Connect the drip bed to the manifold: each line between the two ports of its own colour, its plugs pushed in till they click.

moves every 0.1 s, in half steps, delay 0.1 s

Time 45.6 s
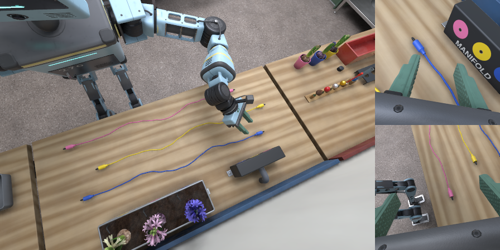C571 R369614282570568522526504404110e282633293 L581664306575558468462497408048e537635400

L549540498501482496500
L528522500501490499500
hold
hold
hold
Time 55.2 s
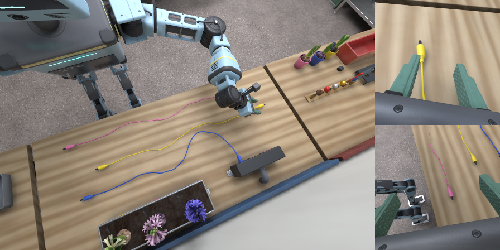C571 R369614282570568522526504404110e283633293 L595669334581557514517500401047e537635402

L510508510
hold
hold
hold
L517504511500510500500
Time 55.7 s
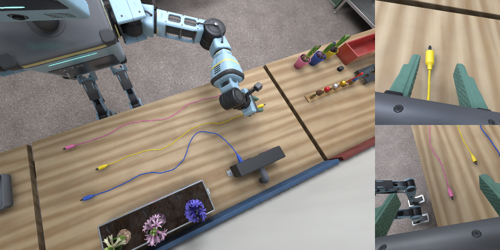C571 R369614282570568522526504404110e283633293 L598671337580557520524500403047e537636401

L530510521500520500500
L533522521500524500500
L530534512500524500500
L523538505500516500500
L514536503500508500492
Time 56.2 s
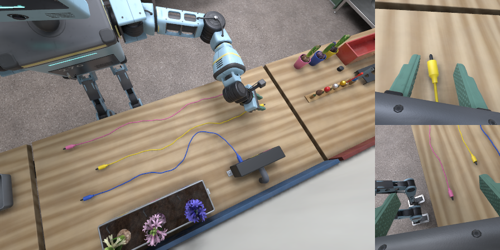C571 R369614282570568522526504404110e283633293 L605676341582557507508500400047e537634410

L506528500
L503520500500500500500
hold
L500504500
L500504500500500500461
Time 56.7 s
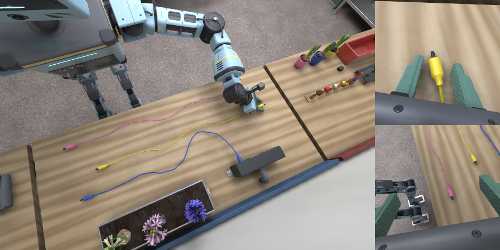C571 R369614282570568522526504404110e283633293 L607682342582557504505500400039e537636410

hold
hold
hold
hold
hold
L494484483499508501500
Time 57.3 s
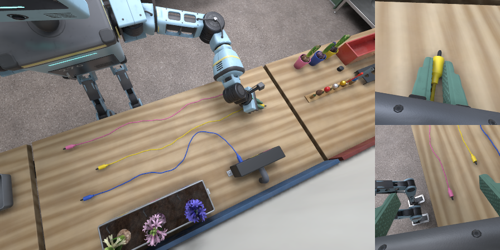C571 R369614282570568522526504404110e283633293 L607682342583556505505500400015e537636410

L487466468499516501500e501486501
L481462456500524500500e501480504
L477470447500532500500e501486504
L474478444500534500500
L475482445499534499500
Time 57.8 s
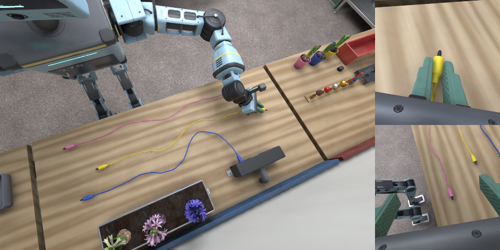C571 R369615282570568522526504404110e282633293 L603675332582557490487500401015e537633411

L475488448499536499500
L475490451500536500500
L475492451500536500500
L475492451500534500500
L475494451500534500500
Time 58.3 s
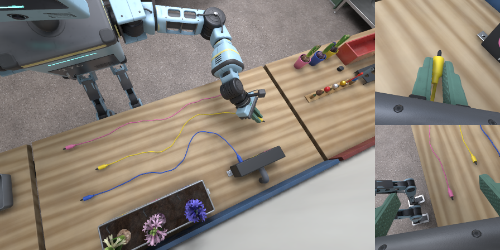C571 R369614282570568522526504404110e282633293 L596672318574557463455500411015e537632412

L475494451500536500500
L475496451500536500500
L474496449500534500500
L472498448500534500500
L471498447499536501500
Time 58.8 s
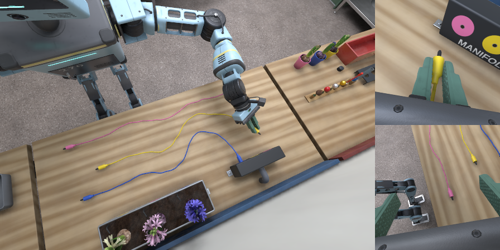C571 R369614282570568522526504404110e282633293 L589671304558557442428501430014e537632410

L472498445497534500500
L474500444499532499500
L478508448501526499500
L485510455500518500500
L493508473
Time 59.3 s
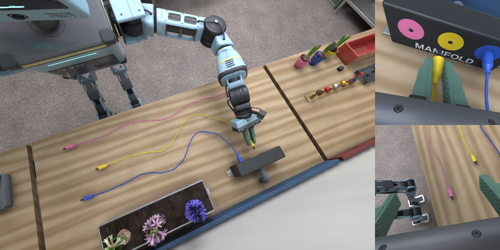C571 R369614282570568522526504404110e282633293 L582671289537557427411500455014e537634402

L497504492500502500500
hold
L501500501
hold
hold
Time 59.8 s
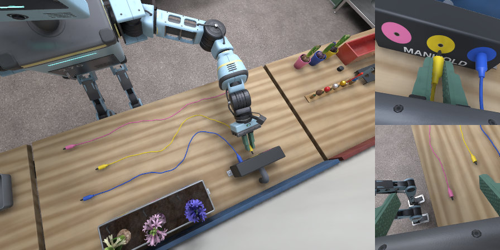C571 R369614282570568522526504404110e282633293 L582672285534557425409500458014e537635399

L501500499
L503500494
L504498490e500494489
L504498490
L504498490
L504502490
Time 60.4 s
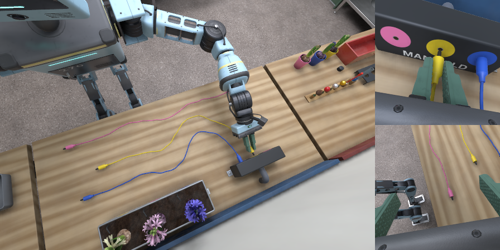C571 R369615282570568522526504404110e282633293 L582672284534557425409500458014e537634396

L505500486
L507500484
L508500480
L511500477
L512500476
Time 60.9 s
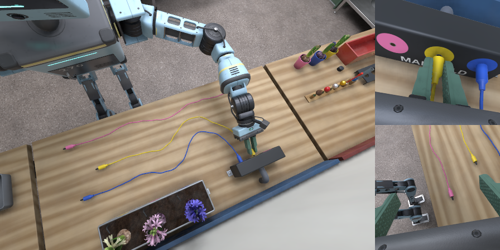C571 R369614282570568522526504404110e282633293 L583672281534557425409500458014e537635393

L514500472
hold
hold
L507500484
L506500491
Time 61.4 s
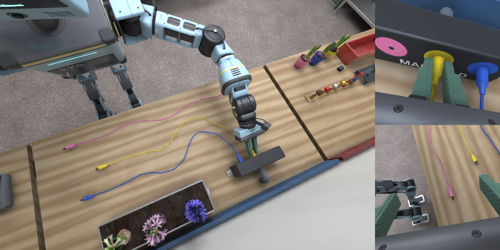C571 R369614283570568522526504404110e282633293 L584672280533559426409500459015e536635390

L503500497
L499500501
L499500501
hold
hold
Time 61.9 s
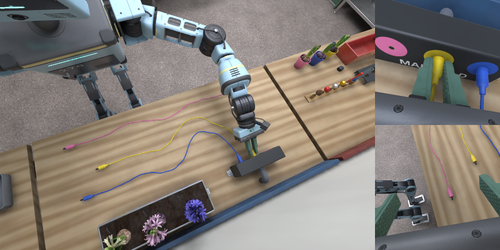C571 R369615282570568522526504404110e282633293 L584672280534557425409500458015e537635392

L499500501500500500519
hold
hold
hold
L495494514500498500500
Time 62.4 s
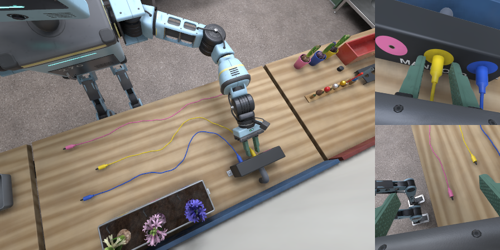C571 R369614282570568522526504404110e282633293 L584672280534557425409500458034e537635392

L486484540500494500500
L480478564500484500500
L476478580500472500500
L476482582501466501503
L477486578501464501500
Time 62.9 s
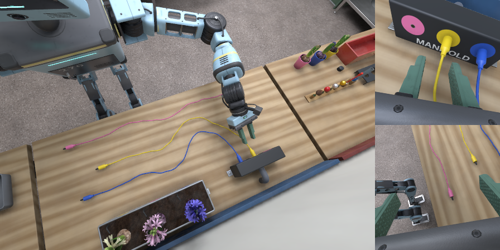C571 R369614282570568522526504404110e282633293 L579667295546557432417500444034e538632406

L478490574501464501503
L481494574501464501500
L483496572501464501503
L481498571501462501500
L481500571501462501500
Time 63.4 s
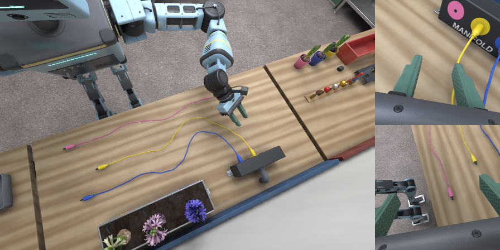C571 R369614282570568522526504404110e282633293 L573665316566557451440500420043e537629418

L483502570501464501500
L484504571501464501505
L483504572501462501500
L481506574501462501500
L480508578501462501500
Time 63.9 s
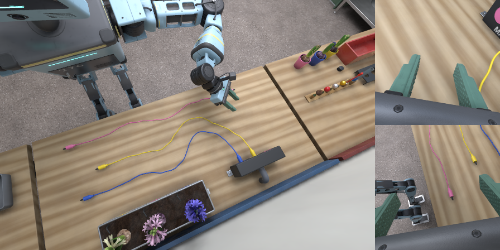C571 R369614282570568522526504404110e282633293 L567665335578558476472499404048e535627424

L481512582503464503500
L483514586503464503500
L488520581501466501500
L498526565501472501500
L503524542501482501500
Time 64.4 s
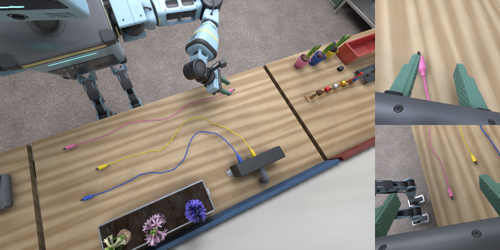C571 R369614282570568522526504404110e282633293 L563668357581558503504500400048e534625429

L504512518
hold
hold
hold
L508514500499502501500
L520528500499504501500
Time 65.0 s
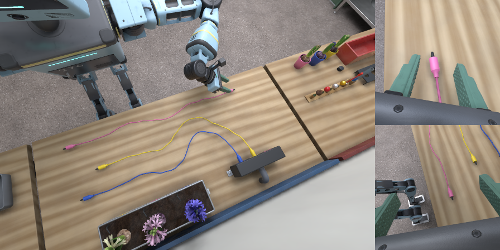C571 R369614282570568522526504404110e282633293 L564671361581559507509500400048e533624431

L523534500500506500500
L520534500
L516532501500502500500
L511528500500502500492
L507520498
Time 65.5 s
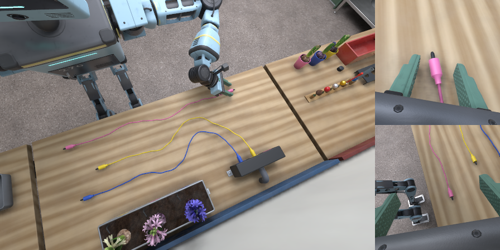C571 R369614282570568522526504404110e282633293 L569680361581559504506500400047e533625432

L506514500
hold
hold
hold
L501506501501500501460
hold
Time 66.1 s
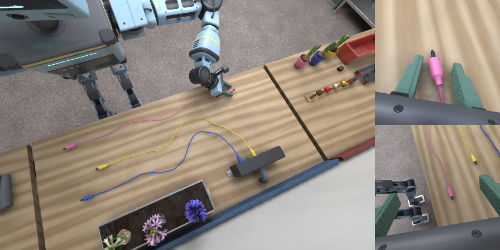C571 R369615282570568522526504404110e282633293 L570682361581558504505500400039e533625431

hold
hold
hold
hold
hold
hold
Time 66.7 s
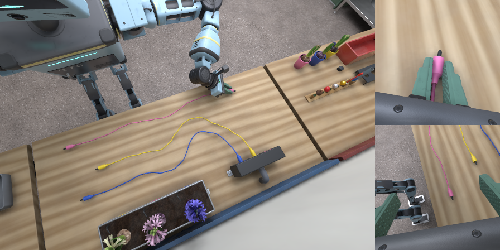C571 R369614282570568522526504404110e282633293 L570682362581558505506501400015e533625431

L508484477499508501500
L518466456499516501500
L526460442499524501500
L529468433499530499500
L527476429499534499500
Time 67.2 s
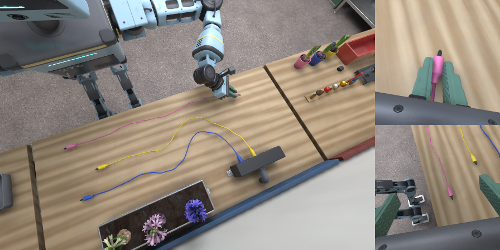C571 R369614282570568522526504404110e282633293 L574675352580559493492500400015e534625430

L526484430500536500500
L525488435500536500500
L525490437499536499500
L523492439499536499500
L522492437500536500500
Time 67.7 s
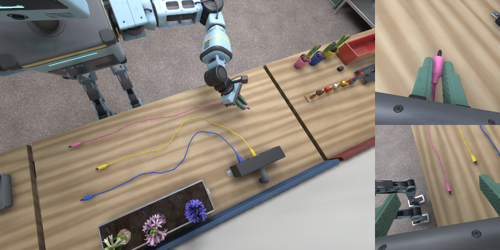C571 R369614282570568522526504404110e282633293 L582672333574559467459500409015e535627427

L520492439500534500500
L520494439499534499500
L520496439499536499500
L520496439500536500500
L522498437500536500500e507508462
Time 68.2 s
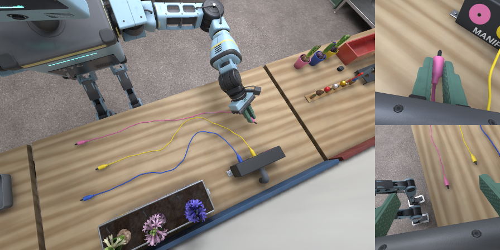C571 R369614282570568522526504404110e282633293 L588670316559559445431500427015e536630421

L523500433500536500500
L525500429499534499500
L525504429499532499500
L523506436499524499500
L519508449501516499500
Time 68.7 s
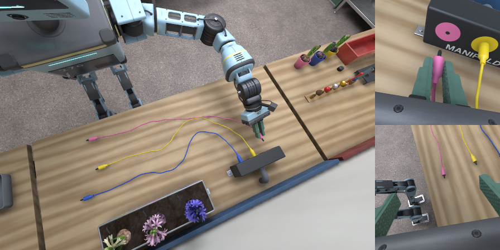C571 R369614282570568522526504404110e282633293 L595671297538559429412499453015e537634406

L511506472501508499500
L503502491
hold
hold
hold
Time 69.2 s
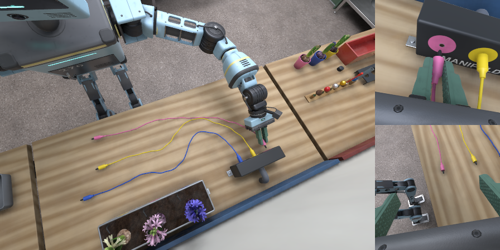C571 R369614282570568522526504404110e282633293 L597672292535559427410500457015e537636397

hold
L501500496
L501500490
L503500489
L504500490
L504500490
L506500489
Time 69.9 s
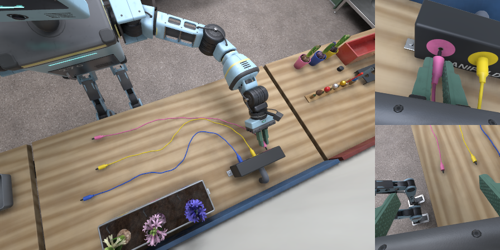C571 R369615282570568522526504404110e282633293 L597672290535559427410500457015e537637394

L506500489
L505500486
L508500480
L510500476
L511500474
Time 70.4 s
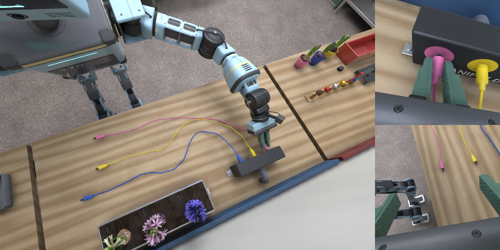C571 R369614282570568522526504404110e282633293 L598672287534559427410500457015e536637390

L512500473
hold
hold
L507502484
L504502490
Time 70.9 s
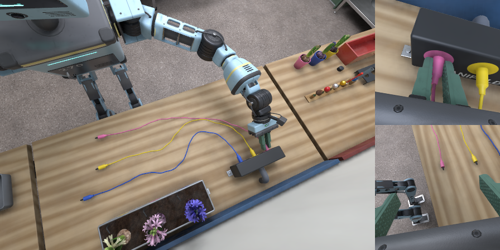C571 R369614283570568522526504404110e282633293 L599672286533561428409500458015e535637387

L501502496
L500500500
L497500500
L499500499
hold
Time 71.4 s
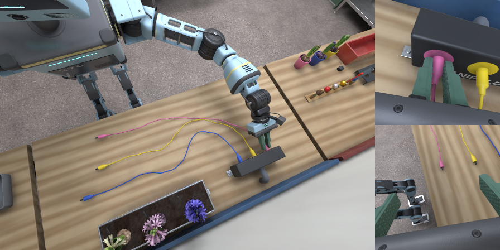C571 R369615282570568522526504404110e282633293 L599672286534559427410500457015e536637389

hold
L499500501500500500519
L499500501
hold
hold
